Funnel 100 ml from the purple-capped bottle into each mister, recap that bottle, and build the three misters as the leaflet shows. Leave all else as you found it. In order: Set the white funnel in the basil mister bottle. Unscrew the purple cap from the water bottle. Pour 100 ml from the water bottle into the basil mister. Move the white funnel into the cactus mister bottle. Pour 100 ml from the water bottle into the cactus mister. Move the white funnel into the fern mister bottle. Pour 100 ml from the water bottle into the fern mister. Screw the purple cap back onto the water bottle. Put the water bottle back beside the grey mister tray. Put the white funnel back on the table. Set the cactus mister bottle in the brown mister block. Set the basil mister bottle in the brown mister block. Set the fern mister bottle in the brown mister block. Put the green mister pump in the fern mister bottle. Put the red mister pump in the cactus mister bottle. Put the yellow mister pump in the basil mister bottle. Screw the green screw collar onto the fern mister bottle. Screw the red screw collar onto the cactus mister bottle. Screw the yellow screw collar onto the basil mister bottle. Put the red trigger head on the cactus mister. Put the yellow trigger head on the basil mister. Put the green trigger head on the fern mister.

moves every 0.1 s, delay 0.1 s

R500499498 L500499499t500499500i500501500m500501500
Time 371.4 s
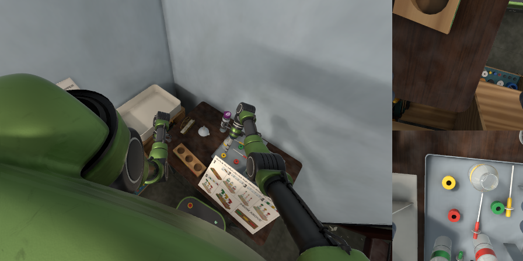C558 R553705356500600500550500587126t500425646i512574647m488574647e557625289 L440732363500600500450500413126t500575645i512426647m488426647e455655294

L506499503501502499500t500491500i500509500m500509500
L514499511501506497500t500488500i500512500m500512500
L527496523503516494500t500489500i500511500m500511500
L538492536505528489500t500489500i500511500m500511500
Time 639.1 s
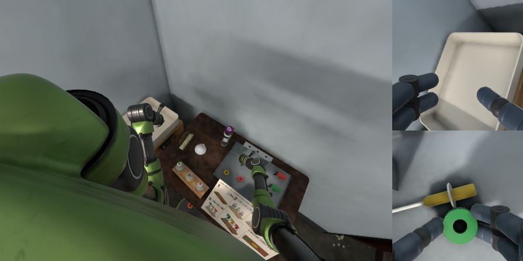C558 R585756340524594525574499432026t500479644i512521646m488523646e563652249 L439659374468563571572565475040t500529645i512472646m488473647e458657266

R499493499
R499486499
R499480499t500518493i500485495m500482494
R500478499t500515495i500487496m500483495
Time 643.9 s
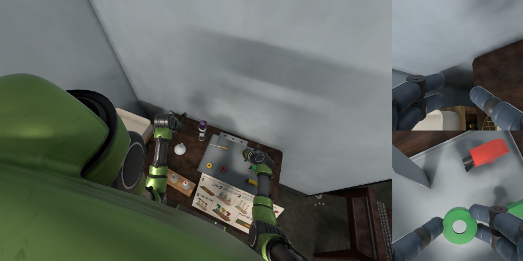C558 R585734340523594525574500432026t500478645i512520646m488523646e558656236 L468682383487556582559571461024t500521645i512479646m488480646e455657261

L556575485513537519500i500499501
L552572479515541524500
L548566476516543527500t500501500
L545559474516545529500
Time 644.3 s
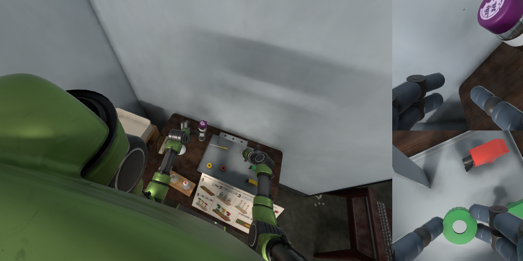C558 R585734340523594525574500432026t500478645i512520646m488523646e558656236 L488707380514542590520588456028t500523645i512478647m488478646e451656256

L544552474517545530500
L543545475517545530500
L543540476517545530500
L543535476517545530500
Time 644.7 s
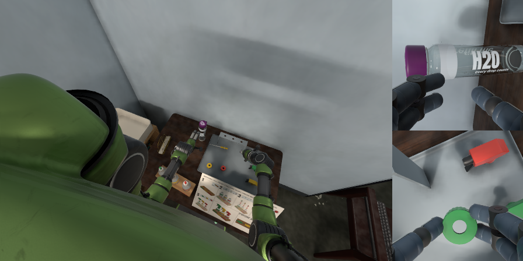C558 R585734340523594525574500432026t500478645i512520646m488523646e558656236 L502722372544535583472593475028t500523645i512478647m488478646e449656257

L544532477517544530500
L543530478517544530500
L543527480517543530500
L542525482518543531500
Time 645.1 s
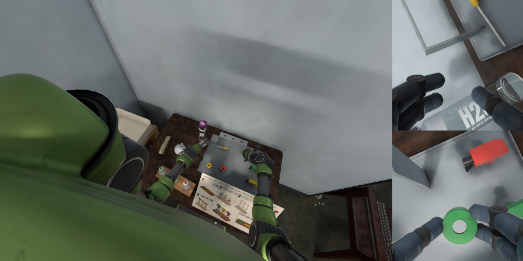C558 R585734340523594525574500432026t500478645i512520646m488523646e558656236 L515731366565539565443581508028t500523645i512478647m488478646e450657260

L541522484518542531500
L540520487519542532500
Rt500515495i500486495m500483494 L539518490520541532500
L538515495521540533500
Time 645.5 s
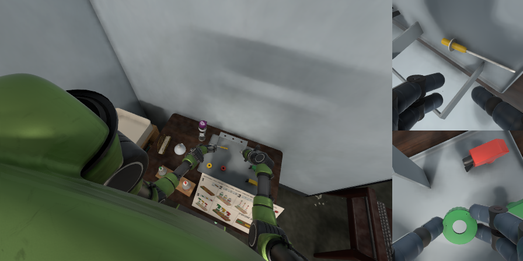C558 R585734340523594525574500432026t500478645i512520646m488523646e558656236 L528739361574553542433553552028t500523645i512478647m488478646e453657267

L537512499521539533500
L537508504522538534500
L537505509523537534500
L536504512523535533500
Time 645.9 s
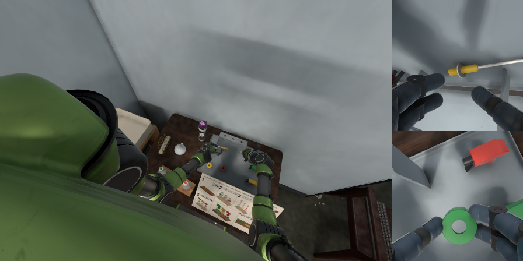C558 R585734340523594525574500432026t500478645i512520646m488522646e558656236 L540744361566571526450515586028t500523645i512478647m488478646e460658276

L534505513522533531500
L527507509517526524500
L518509504511518516500
hold
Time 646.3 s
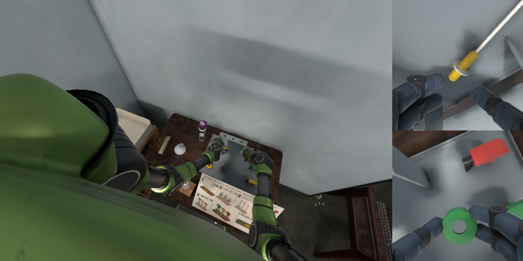C558 R584734340523594525574500432026t500478645i512520646m488522646e558656235 L549746364549584523482483597028t500523645i512478647m488478646e470656285

L504503499
L501501499501502501500
hold
hold
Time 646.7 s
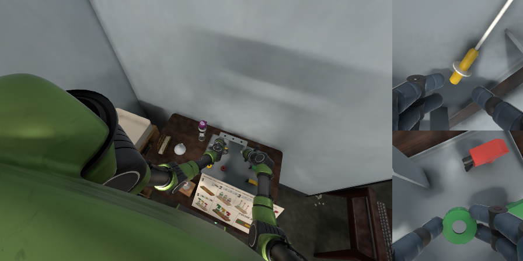C558 R585734340523594525574500432026t500478645i512520646m488522646e558656235 L551748364546586523489479597028t500523645i512478647m488478646e473655287

hold
L502504501
L505509503
L508515504
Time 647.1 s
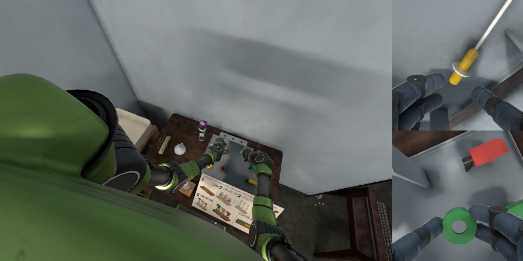C558 R585734340523594525574500432026t500478645i512520646m488522646e558656236 L551748365546586523489479597028t500523645i512478647m488478646e474655287

L510518505
L509516504
L507512502
L504507501
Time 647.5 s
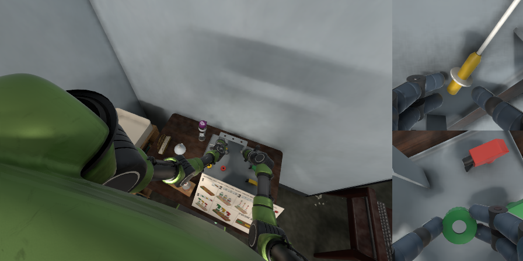C558 R584734340523594525574500432026t500478645i512520646m488522646e558656235 L554754366546586523489479597028t500523645i512478647m488478646e481652293

hold
hold
Lt500496500i500504500m500503500
Lt500495500i500504500m500504500
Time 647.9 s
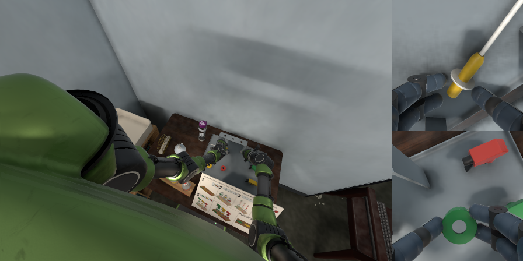C558 R585734340523594525574500432026t500478645i512520646m488522646e558656236 L555755367546586523489479597028t500523645i512480646m488478646e485650297

Lt500495500i500504500
Lt500495500i500504500m500504500
Lt500495500i500504500m500504500
Lt500495500i500503501m500504501
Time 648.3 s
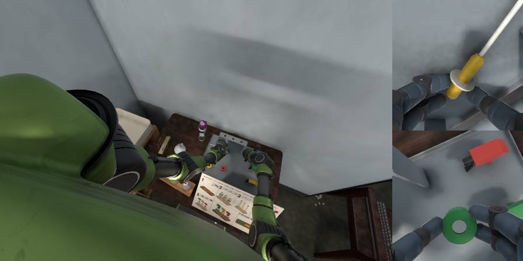C558 R584734340523594525574500432026t500478645i512520646m488522646e558656235 L555755367546586523489479597015t500516645i512485646m488483646e485650297

Lt500495500i500504501m500504501
Lt500495500i500504500m500505500
Lt500495500i500502500m500506500
L499499499t500500499i500500499m500506500
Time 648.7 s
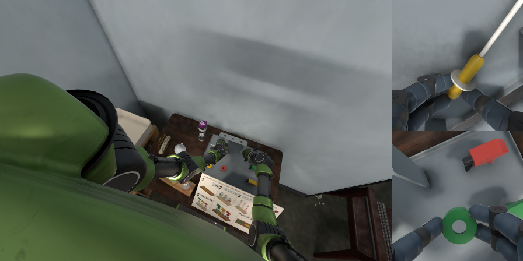C558 R584734340523594525574500432026t500478645i512520646m488522646e558656235 L555755367546586523489479597008t500512646i512488647m488487647e485650297

Lt500497498i500503499m500502499
Lt500495498i500505499m500503498
L499497499t500494498m500501498
L499492499i500504499m500502499
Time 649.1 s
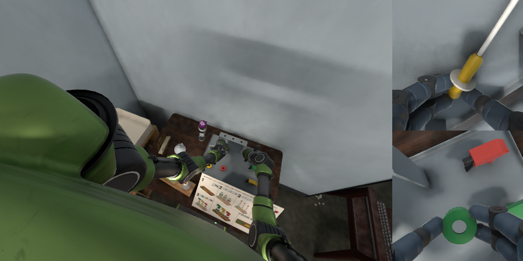C558 R584734340523594525574500432026t500478645i512520646m488522646e558656235 L555755367546586523489479597007t500512645i512488647m488488647e484650296

L500485499m500502499
L500479500t500496499
L499477499t500497499m500502499
L499482499
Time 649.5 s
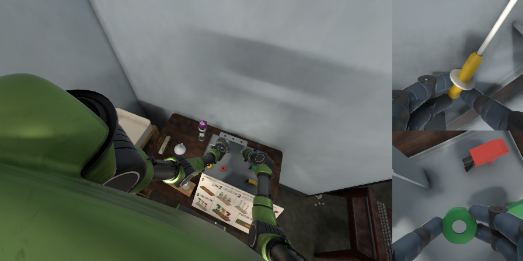C558 R584734340523594525574500432026t500478645i512520646m488522646e558656235 L555751367546586523489479597007t500511645i512488647m488488647e481652293

hold
Lm500501500
hold
hold
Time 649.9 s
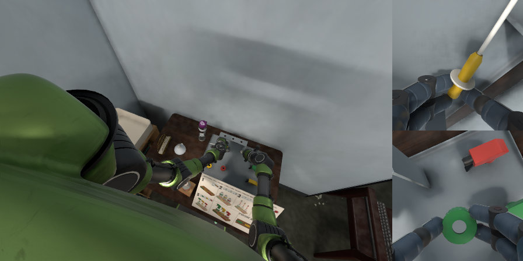C558 R585734340523594525574500432026t500478645i512520646m488522646e558656236 L555748367546586523489479597007t500512646i512488647m488488647e478653291

hold
L498500497
L495501494
L491503489
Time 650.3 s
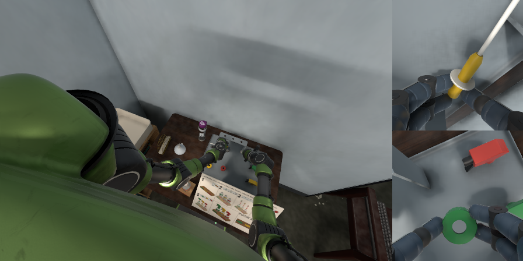C558 R584734340523594525574500432026t500478645i512520646m488522646e558656235 L555748366546586523489479597007t500512646i512488647m488488647e477653290

L488502485
L488493483500499500500
L491478484500498500500
L496459488
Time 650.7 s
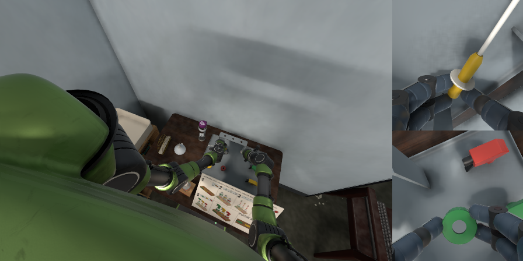C558 R584734340523594525574500432026t500478645i512520646m488522646e558656235 L552748362546586524489479597007t500512646i512488647m488488647e474655287

L500443493500498499500
L504436502500500500500
L505437510500501500500i500505498m500502499
L505449512500502500500t500496499m500503499
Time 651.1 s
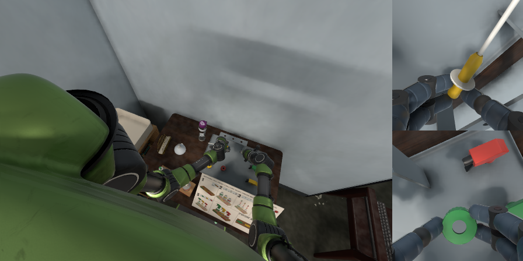C558 R585734340523594525574500432026t500478645i512520646m488522646e558656236 L552728362546586524487479597007t500512646i512488647m488488647e465657280

L503463509500502500500m500502499
L502478504t500497499i500504498
hold
hold
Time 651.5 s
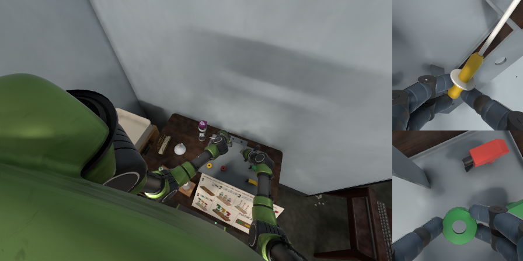C558 R585734340523594525574500432026t500478645i512520646m488522646e558656235 L553720364546586524489479597007t500512646i512488647m488488646e464657279

Lm500501500
hold
hold
hold
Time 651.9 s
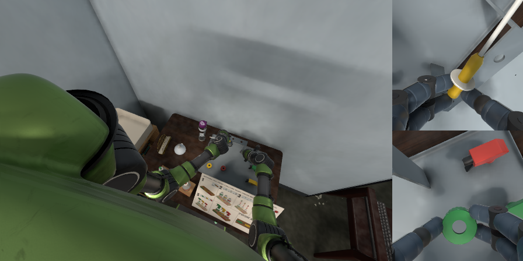C558 R585734340523594525574500432026t500478645i512520646m488522646e558656236 L553719364546586524489479597007t500512646i512488647m488488647e464657279

B500500501
B498501508
B496503521
B493506536
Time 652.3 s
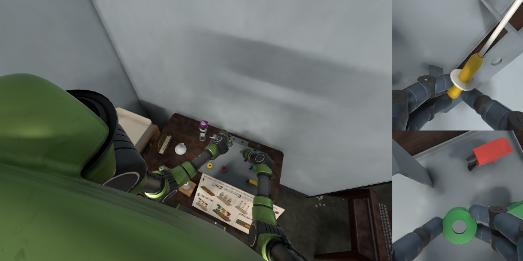C558 R584734340523594525574500432026t500478645i512520646m488522646e558656235 L553719364546586524489479597007t500512646i512488647m488488647e464657279

L497499499 B490508549
B487509560
B485510568
B484510572
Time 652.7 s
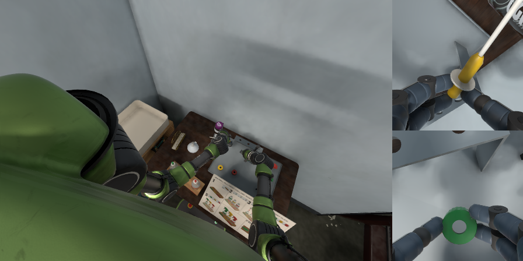C558 R584734340523594525574500432026t500478645i512520646m488522646e559656234 L553719364546586524489479597007t500512646i512488647m488488647e466657280

B485510573
B486510571
B487509565
B488508555
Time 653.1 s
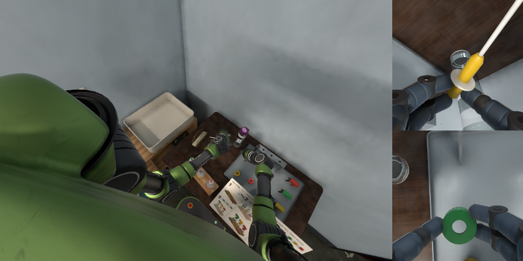C558 R585734340523594525574500432026t500478645i512520646m488522646e559656236 L553719364546586523489479597007t500512646i512488647m488488647e465657279

B491507543
B494505529
B497502514
hold
